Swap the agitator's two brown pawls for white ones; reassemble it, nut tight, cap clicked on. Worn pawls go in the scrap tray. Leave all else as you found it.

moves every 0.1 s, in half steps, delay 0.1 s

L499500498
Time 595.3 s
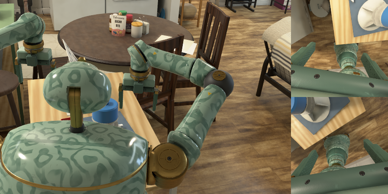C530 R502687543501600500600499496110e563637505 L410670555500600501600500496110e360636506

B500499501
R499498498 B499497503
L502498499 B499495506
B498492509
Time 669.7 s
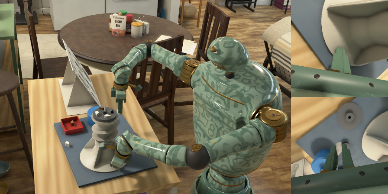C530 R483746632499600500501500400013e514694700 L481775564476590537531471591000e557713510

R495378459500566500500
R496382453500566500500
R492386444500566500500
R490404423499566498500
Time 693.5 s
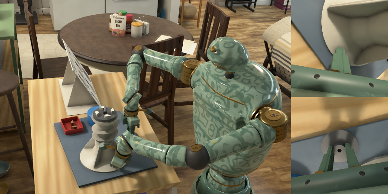C530 R496778623500600501539501408027e505698691 L481775564476590537531471591000e557714510

R496444493
R491416484
R483398474
R480390469
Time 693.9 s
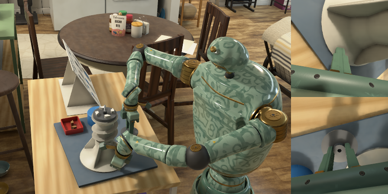C530 R495767621500600501539501408027e505696691 L481775564476590537531471591000e557714510

R480388469
R481388468
R481386466e480448464
R479386467
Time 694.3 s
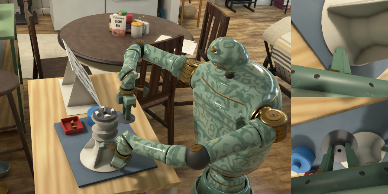C530 R491742614500600501539501408027e502688686 L481775564476590537531471591000e557714510

R479388467
R475392462
R469396455
R460414441
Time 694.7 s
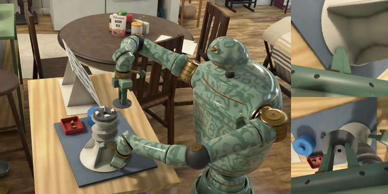C530 R486718606500600501539501408027e498676677 L481775564476590537531471591000e557713511

R450438428
R447466425
R450492430
R462512447
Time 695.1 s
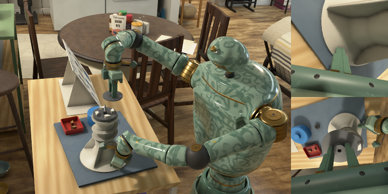C530 R476703592500600502539501408027e495666659 L481775564476590537531471591000e557713511

R478526469
R489524487
hold
hold
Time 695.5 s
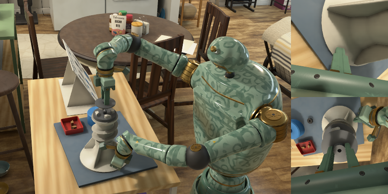C530 R470707583500600501539501408027e493667651 L481775564476590537531471591000e557713511

hold
hold
R499506503499500498500
R499512504
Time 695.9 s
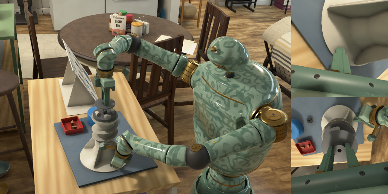C530 R470708583500600501539501408027e493667651 L481775564476590537531471591000e557713511

R499522504
R501530502
R503530501
R503524501
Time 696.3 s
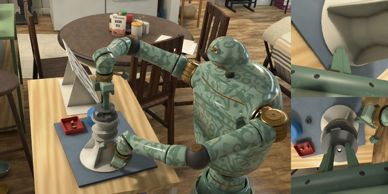C530 R469713584501600501539501408027e492670652 L481775564476590537531471591000e557713511

R502516499
R502512499
hold
hold
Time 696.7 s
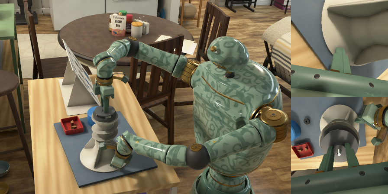C530 R470717584500600501539501408027e491673653 L481775564476590537531471591000e557713511

R500498500
hold
hold
hold
R503498501500500500513
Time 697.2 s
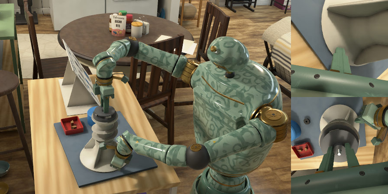C530 R469717584501600501539501408027e491673653 L481775564476590537531471591000e557713511

hold
hold
hold
R502486499
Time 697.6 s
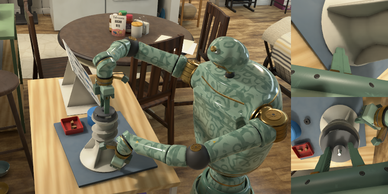C530 R470717584501600501539501408040e491673653 L481775564476590537531471591000e557713511

R500454500
R500432515500492500500
R502432546500478500500
R500446580498460501500
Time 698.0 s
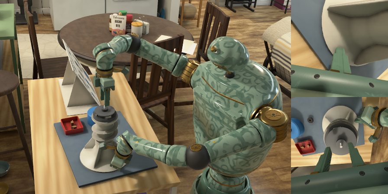C530 R470706586501600501544501410040e493668653 L481775564476590537531471590000e557713511

R501470607500442500500
R504494623500428500500
R504514623500424500500
R503538615502422499500
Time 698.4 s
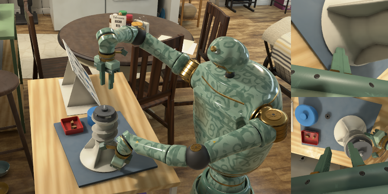C530 R469701610500600500579500439040e499666671 L481775564476590537531471590000e557713511

R502572592502422499500
R502600565502422499500
R503616535502422499500
R504620511500424500500
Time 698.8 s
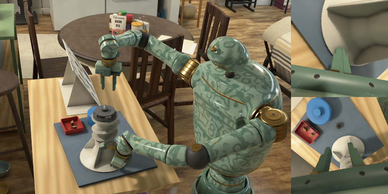C530 R469719628500600500600500495040e506676689 L481775564476590537531471591000e557713511

R503622503500424500500
R503624501500424500500
R503622501500424500500
R503616501500428500500
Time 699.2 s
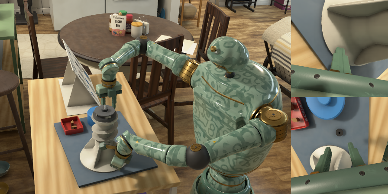C530 R470747629501600501586499552040e506686692 L481775564476590537531471591000e557713511

R501604502498436501500
R501588502498450501500
R500564500500472500500
R500542500500490500500
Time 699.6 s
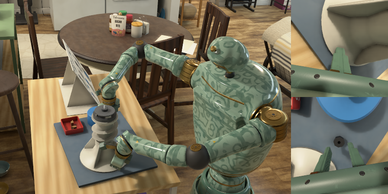C530 R470769629501600501556499583040e504691690 L481775564476590537531471591000e557713511

R500518500499498503500
hold
hold
hold
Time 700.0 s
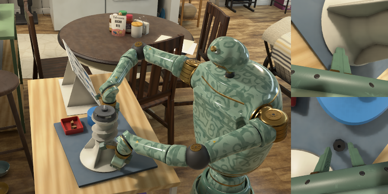C530 R470773629500600501554499584040e504693689 L481775564476590537531471591000e557713511

R500516500500504500500
R501530502500506500500
R501528502
R502514499500502500500
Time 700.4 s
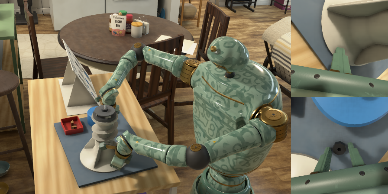C530 R470777629500600501556499583040e503694688 L481775564476590537531471591000e557713511

R502506499
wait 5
R502498499
hold
hold
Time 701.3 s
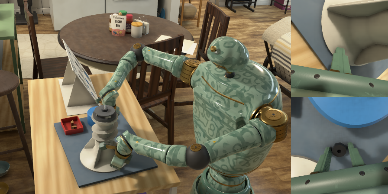C530 R470779629500600501556499583040e502694687 L481775564476590537531471591000e557713511

R502498499500500500480
hold
hold
hold
R500494500
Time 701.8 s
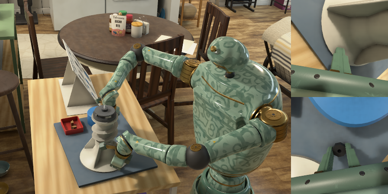C530 R470778629500600501556499583029e502694687 L481775564476590537531471591000e557713511

R501466496500498500500
R501436489500494500500
R502410479500484500500
R500396468500476500500
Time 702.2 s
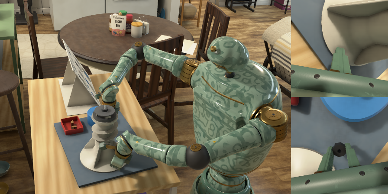C530 R470769627500600500553500585029e503692688 L481775564476590537531471591000e557713511

R499390465502470499500e491458484
R499388465501468497500e489454478
R499386465499468498500e492452475
R501388464500468500500e493446473
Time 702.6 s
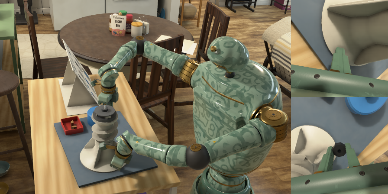C530 R470744620500600501533499595029e502684686 L481775564476590537531471591000e557713511

R502388466500468500500e494444468
R499388465500466500500e494444462
R499392456500466500500
R501402443500468500500
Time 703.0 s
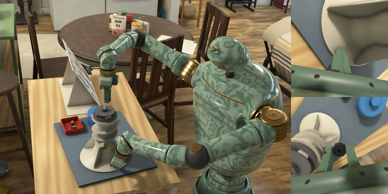C530 R470719612500600501507499600029e501672679 L481775564476590537531471591000e557713511

R501422424500468500500
R499446410500468500500
R499474410500470500500
R500500420500476500500
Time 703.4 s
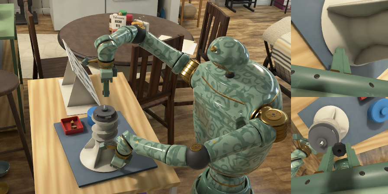C530 R470704594501600501483499598029e498660663 L481775564476590537531471591000e557713511

R499518446498486501500
R499526471498494501500
R501518491
R502506499
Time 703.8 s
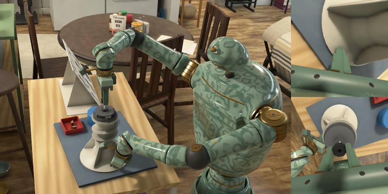C530 R470707584501600501473499596029e496660651 L481775564476590537531471591000e557713510

hold
hold
R501512502501500502500
R499524504
R499520504
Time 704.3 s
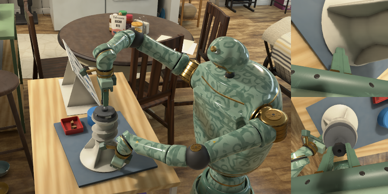C530 R470709584500600501473499596029e495661652 L481775564476590537531471591000e557713510

R501516502498500501500
hold
R500500500
hold
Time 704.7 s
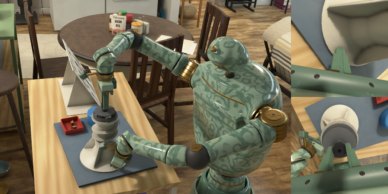C530 R470712584500600500473500596029e495663653 L481775564476590537531471591000e557713510

hold
R500500500500530500507
R500500500500564500500
R500500500500588500500
R500500500500604500500
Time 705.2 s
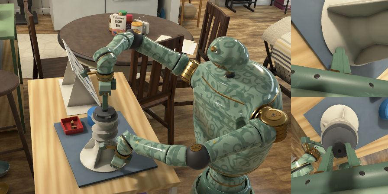C530 R470712584500600500497500600029e495663653 L481775564476590537531471591000e557713511

R500500500500610500500
R500500500500610500500
R500500500500610500500
R500500500500612500500
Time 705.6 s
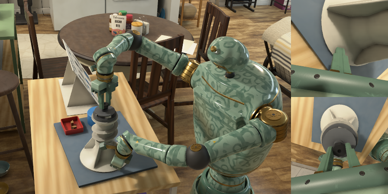C530 R470712584500600500571500571029e494665653 L481775564476590537531471591000e557713511

R500500500500612500500
R500500500501612502500
R500500500501610502500
R500500500500610500500
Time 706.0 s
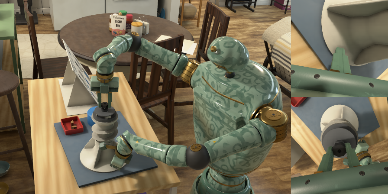C530 R469712584500600501600500493029e493667652 L481775564476590537531471591000e557713510

R501500502500612500500
R501500502501612502500
R501500502501612502500
R499500503500610500500
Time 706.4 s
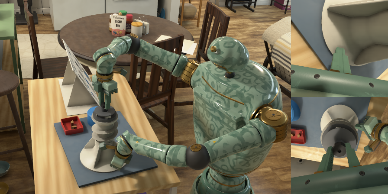C530 R469712584500600501560501420029e492669652 L481775564476590537531471591000e557713510

R501500502500610500500
R501500502501612502500
R501500502501612502500
R501500502501610502500
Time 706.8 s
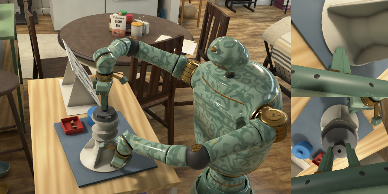C530 R469712584500600501479501402029e491672652 L481775564476590537531471591000e557713510

R501500502501610502500
R499500503498612501500
R501500502498612501500
R501500502501610502500
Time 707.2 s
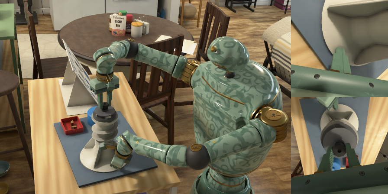C530 R469712584500600500412500452029e490675652 L481775564476590537531471591000e557713510

R501500502501610502500
R501500502501604502500
R499500503500564500500
R499500503500522500500
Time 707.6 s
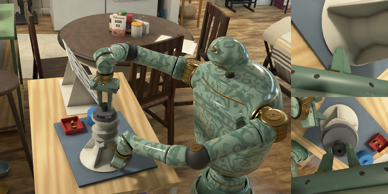C530 R470712584500600501405500532029e489678651 L481775564476590537531471591000e557713510

hold
hold
R501500502500500500500
hold
